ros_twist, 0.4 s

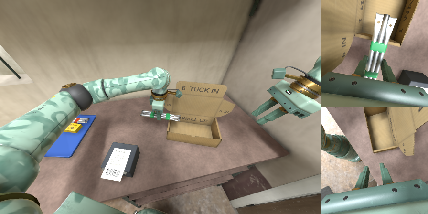R 485 -249 1092, -4 34 -94, 100 9 -1, 30. L 511 126 969, 3 0 -100, -100 -8 -3, 38. Base. Head 15 43. Camera 147 22 1378, 70 20 -68, 27 -96 0

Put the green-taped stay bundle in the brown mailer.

right_twist: {linear: {x: 0.000, y: 0.000, z: 0.000}, angular: {x: 0.00, y: 0.00, z: 0.00}}
right_gripper: {position: 0.030}
left_twist: {linear: {x: 0.027, y: -0.218, z: -0.004}, angular: {x: 0.00, y: 0.00, z: 0.00}}
left_gripper: {position: 0.032}
cmd_vel: {linear: {x: 0.000, y: 0.000}, angular: {z: 0.000}}
head: {pan: 0.00, tilt: 0.00}
